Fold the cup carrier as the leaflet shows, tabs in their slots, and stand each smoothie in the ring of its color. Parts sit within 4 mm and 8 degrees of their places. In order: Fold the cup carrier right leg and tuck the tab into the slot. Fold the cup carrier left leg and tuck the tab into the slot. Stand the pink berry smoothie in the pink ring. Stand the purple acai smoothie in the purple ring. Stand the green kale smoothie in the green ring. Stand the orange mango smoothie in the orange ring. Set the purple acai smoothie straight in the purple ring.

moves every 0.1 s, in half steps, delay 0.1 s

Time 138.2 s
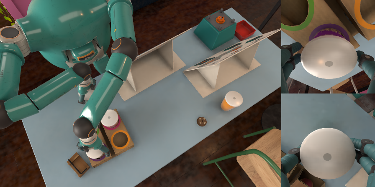C565 R430715355484598505531500595069t500455645i512541640m488541644e384644304 L446715286495599483595500469096t500557646i512444647m488444647e483637360

Rt500521498i500483499m500484496
Rt500521497i500483495m500483494 L500496500
Rm500482493 L500480500
L500462500
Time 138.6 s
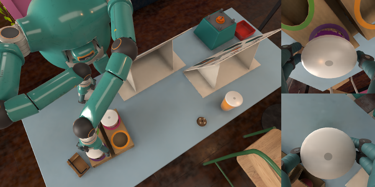C565 R430715355483598506531500595065t500458645i512539642m488540643e384644304 L446714286495599484595500469096t500557646i512444647m488444647e483637360

L506448502500502500500
R499496502 L514442505503506500500
R500484503 L535448514504514498500
R501470498e498474503 L553462523507522498500
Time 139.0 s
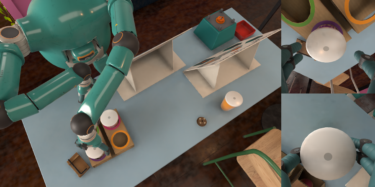C565 R430715355483598505531500595065t500458645i512539641m488540641e384644304 L449702287495599485594499466096t500557646i512444647m488444647e485631362

R503450492 L573470529507528498500
R504434482 L584478532508532496500
R505430464 L590484534509532495500
R507436442 L589488532509532495500
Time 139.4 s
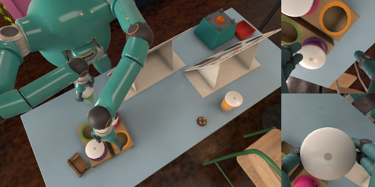C565 R431704352484599505531500595064t500458645i512539641m488540641e382638304 L465697294495599491584499446096t500557646i512444647m488444647e497627366

R509454421 L593492530508532493500
R512472403e463490499 L599494529508530493500
R513488399e468496498 L596494529506528492500
R514494397 L598494528506528492500
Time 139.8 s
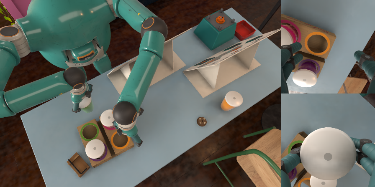C565 R433695334483598506531500595064t500458645i512539641m488540641e374633304 L486695300498600497569499428096t500557646i512444647m488444647e509626372

R511500405m500483496 L598494528506530492500
R512504413498500499500 L599496529505530494500e538494530
R509508433 L598496528505528494500
R507506452 L599494529506528492500
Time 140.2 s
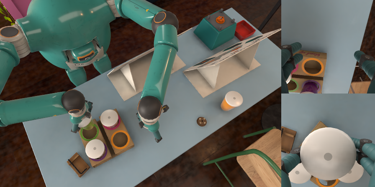C565 R435696313483598506531500595064t500458645i512539641m488540641e370635304 L508694306503600500552498414096t500557646i512444647m488444647e519625378

R503504477 L598496531506530492500
L599496529506530492500
L599498532505528491500
L595500534502528491500
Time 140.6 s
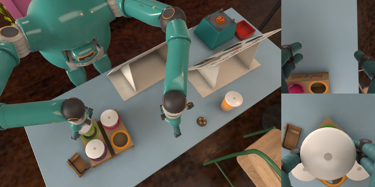C565 R435697309483598505531500595064t500458645i512539641m488540641e371637304 L530693312509600503531500405096t500557646i512444647m488444647e526626384

L594502535501528493500
L596504537502528491500
L596504537502530491500
L596504537502530491500
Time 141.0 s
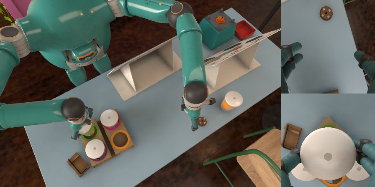C565 R435697309483598505531500595064t500458645i512539641m488540641e370636304 L551693319516599501510499401096t500557646i512444647m488444647e533627392

L594502535500528490500
L596504537499528492500e521502534
L593506540501526493500e521508532
L592508541501522493500e519512530
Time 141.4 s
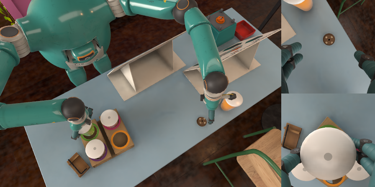C565 R435697309483598505531500595064t500458645i512539641m488540641e370636304 L573694326522598497488499401096t500557646i512444647m488444647e539629399

L590514547499518494500
L590512550499516494500
L586518552501514496500
L583518550500512497500
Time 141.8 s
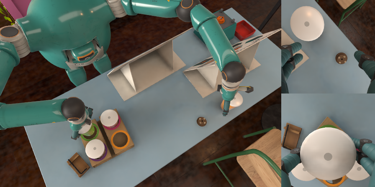C565 R435697309483598505531500595064t500458645i512539641m488540641e370636304 L593697336525597494475500403096t500557646i512444647m488444647e544632406

L570514544500508497500
L553510533500506497500
L529506518498504499500
hold
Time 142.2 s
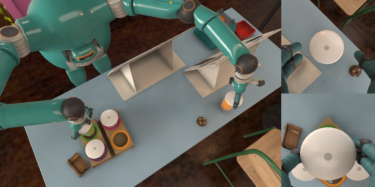C565 R435697309483598505531500595064t500458645i512539641m488540641e371636304 L606700344526596492469500405096t500557646i512444647m488444647e546637409

hold
hold
R501518498502500504500m500483497 L501518498
R500540497502500507500 L504538498
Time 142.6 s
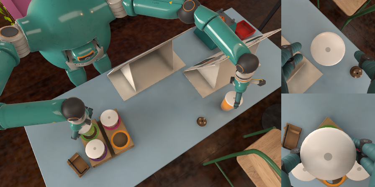C565 R435697309483598505531500595064t500458645i512539641m488540641e371636304 L607700344526596491469500405096t500557646i512444647m488444647e546638409

R500552497502500507500 L504554498
R501550498 L501554498
R500544500e504518498 L500546500
R500538500e501514498 L500534500
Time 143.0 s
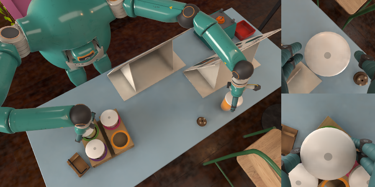C565 R435708309479598507531500595065t500458645i512539641m488540641e373642303 L607711344526596492469500405096t500557646i512444647m488444647e546643408

R500530500e501512498 L500518500
R500522500e498510499
R500514500
R500508500
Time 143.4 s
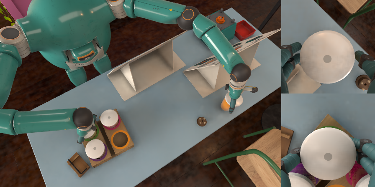C565 R435715309479598507531500595065t500458645i512539641m488540641e374645303 L607715344526596491469500405096t500557646i512444647m488444647e547645407

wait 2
R500504500t500515497i500487497m500487498 Lt500495500i500504500m500503500
Rt500505500i500495500m500496500 L500500500m500504500
Rt500499500i500501501m500501501 Lt500495500i500505500
Rt500498501i500502504m500502503 Li500505500m500504500
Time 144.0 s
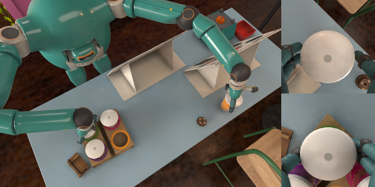C565 R435715309480598507531500595065t500458644i512540640m488541642e374645303 L607715344526596491469500405090t500554646i512447647m488446647e546645407

Rt500497501i500502505m500503505 Lt500498500i500505500m500504500
Rt500496501i500503505m500504504 Li500505500m500504500
Rt500487500i500513503m500512502 Lt500497500i500505500m500504500
Rt500489500i500513501m500511501 Lt500497500i500505499m500504500
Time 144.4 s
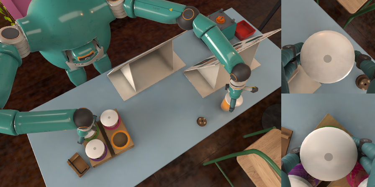C565 R435716309480598507531500595072t500455646i512543645m488545646e374646302 L607715344526596491469500405083t500552646i512452647m488451647e547645407

Rt500491500i500510500 Lt500496500i500505497m500504500
Lt500497500i500505495m500504499
Lt500497500i500505493m500504497
Lt500497500i500500501m500505495
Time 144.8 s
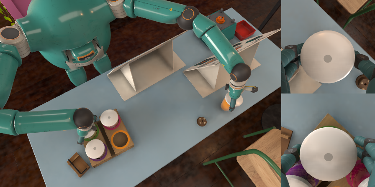C565 R435716309479598507531500595094t500444646i512555647m488555647e374646303 L607715344526596491469500405074t500548646i512458644m488455647e547645407

Lt500498499i500498503m500505493
Lt500501500m500504493
Lt500497500i500506498m500503501
Lt500487500i500512496m500507503
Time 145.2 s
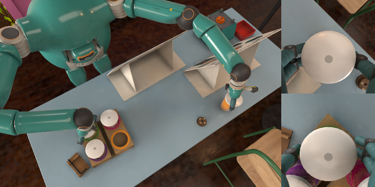C565 R435716309479598507531500595095t500444646i512555646m488555647e374646303 L607715344526596491469500405071t500547645i512457645m488460639e547645407

Lt500477498i500517495m500513503
Lt500477497i500516496m500516499
R500496500 L500498500i500518494m500517496
R500480500 L500486500
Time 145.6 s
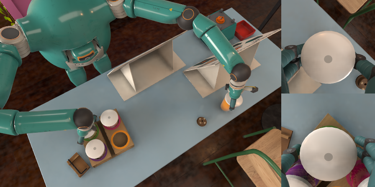C565 R435716309479598507531500595095t500443646i512555646m488555647e374645303 L607715344526596491469500405065t500542645i512460643m488460643e546645407

R500460500 L497472498
R500446500 L488452493
R500438497 L475438486
R508442483498500496500 L457438474
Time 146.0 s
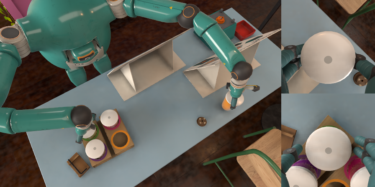C565 R435706309480598507531500595095t500443646i512555646m488556647e373641303 L606707343526596491469500405065t500542645i512460642m488460642e546640408

R517452468497500490500e499474504 L440448463501500498500e493454499
R529470447495500484500 L423462453
R538490431495500481500 L413474445500500500500
R538504428493500479500 L407482443
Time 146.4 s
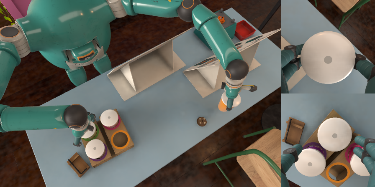C565 R439698302486599504531500595095t500443646i512555646m488556647e373637304 L594698336527596492469500405065t500542645i512460642m488460642e545633408

R534510437494500482500 L407484447
R523520457495500486500 L403486452
R514530478 L399490457
R505540494498500496500e501514498 L400494463e477478474
